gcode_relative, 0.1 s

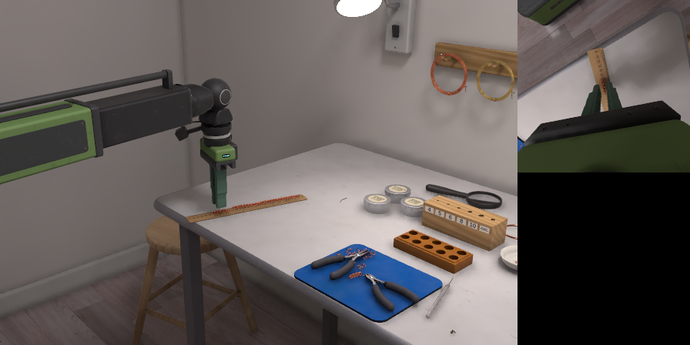R 770 82 36, 0 0 -100, 27 96 0, 15. Camera -17 -1006 616, 60 72 -36, 76 -65 -2

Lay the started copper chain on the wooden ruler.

G91 G1 X0.0 Y0.0 Z1.7
